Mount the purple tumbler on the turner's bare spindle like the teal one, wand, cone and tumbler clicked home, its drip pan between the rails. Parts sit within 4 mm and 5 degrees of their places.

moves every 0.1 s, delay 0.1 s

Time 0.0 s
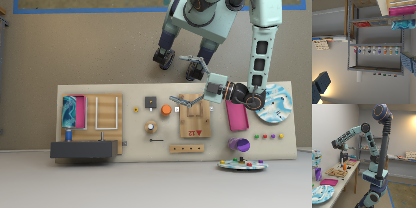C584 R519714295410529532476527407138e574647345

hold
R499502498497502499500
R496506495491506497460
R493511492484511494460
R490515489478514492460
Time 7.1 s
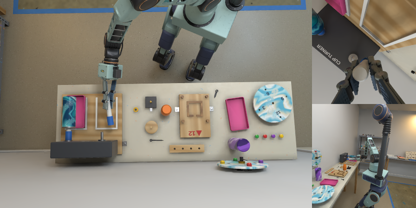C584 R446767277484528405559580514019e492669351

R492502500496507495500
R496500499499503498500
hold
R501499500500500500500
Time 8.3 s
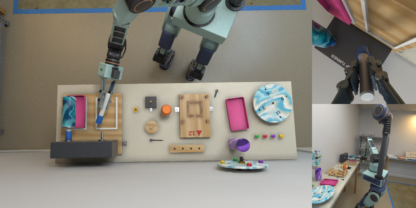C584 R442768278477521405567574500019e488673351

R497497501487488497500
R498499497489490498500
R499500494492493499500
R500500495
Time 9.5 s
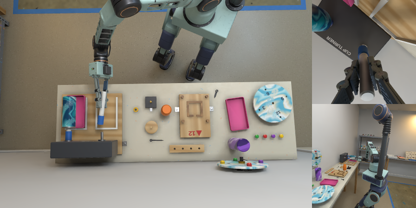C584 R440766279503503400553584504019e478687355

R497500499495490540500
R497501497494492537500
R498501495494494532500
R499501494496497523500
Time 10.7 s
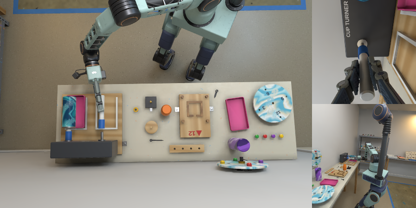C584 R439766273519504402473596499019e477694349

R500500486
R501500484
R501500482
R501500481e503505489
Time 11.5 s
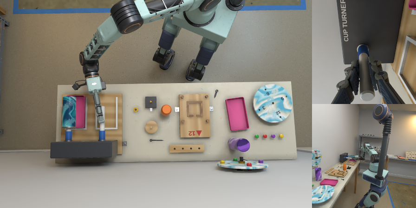C584 R439766262519504402473596498019e478696344

R501499476
hold
R499503496501500500500 B500500500
hold
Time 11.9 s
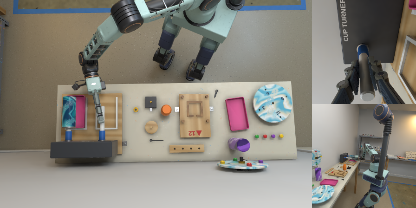C584 R439766262520504402474596499019e478697344

hold
hold
R500503495
R500503497
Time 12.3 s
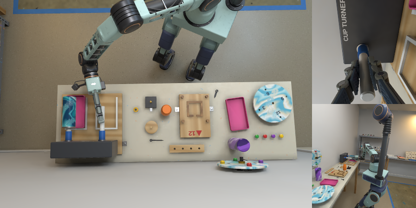C584 R439766262521504402474596499019e478697344

R500502497
R500502499
R500501499
R500501500
R501501502
R501500505
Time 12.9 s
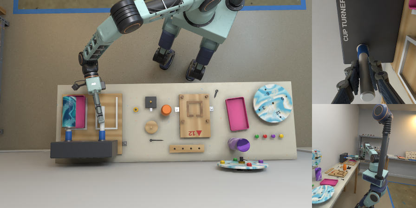C584 R439766262520504402474596499019e478696344

hold
hold
R501501505500500500535
hold
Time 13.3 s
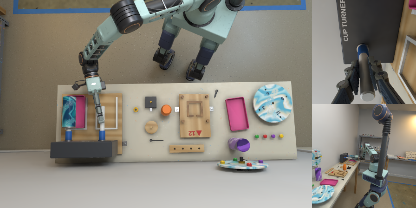C584 R439766262520504402474596499019e478696345

hold
hold
hold
R500499500
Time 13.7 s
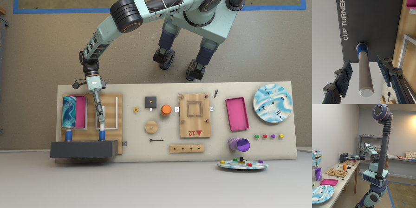C584 R439766263520504402474596499054e478696345

hold
R500500500
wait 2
R491498509
R485496518501500500500
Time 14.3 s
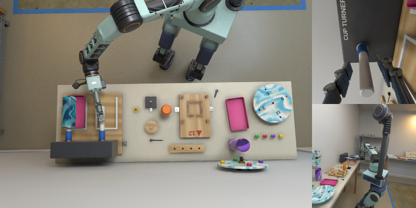C584 R439766263520504402474596499054e478696345

R490496523507498503500
R503497523513496507522
R528501518521493510500
R548505513526491512500
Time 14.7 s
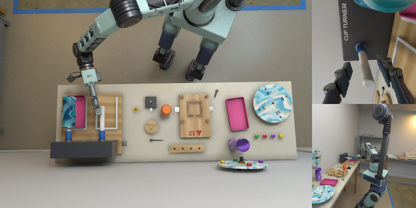C584 R436765272522515404469595508054e479690348

R559500508527490515500e558441480
R561493506527489516500
R561489504526489517500
R561488503524489518500
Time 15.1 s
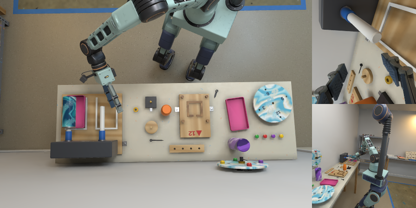C584 R460765275527555421448578536076e502665341

R561489503522489518500
R561490503521488519500
R562492504519488520500
R561495503517488521500
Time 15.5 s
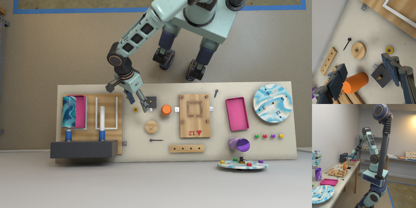C584 R486761277518584448425545548076e532647345

R557500503513488521500
R552504501510488519500
R539506500507490515500
R524506499504493510500
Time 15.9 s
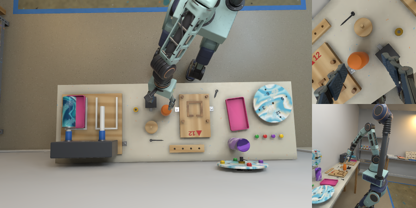C584 R511761278497595469409510539076e551640356

R511504500
R503501500501499501500
hold
hold
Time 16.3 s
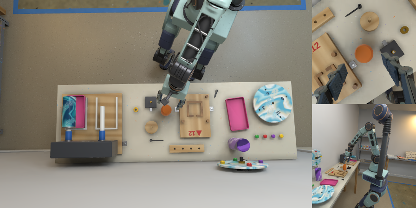C584 R517763278490596472406500534076e555640356

R500510498
R500521495500501500500
R499528493
R497529492
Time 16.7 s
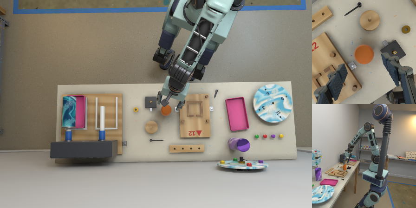C584 R517767277490596473406500534076e556642352

R496529492
R497528492
R498523493
R499517496
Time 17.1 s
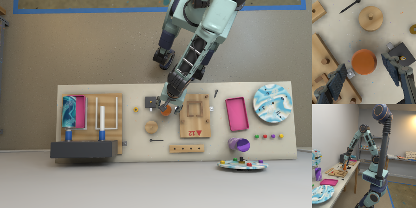C584 R516780273490596473406500535076e553647340

R499509498
hold
hold
R501500501
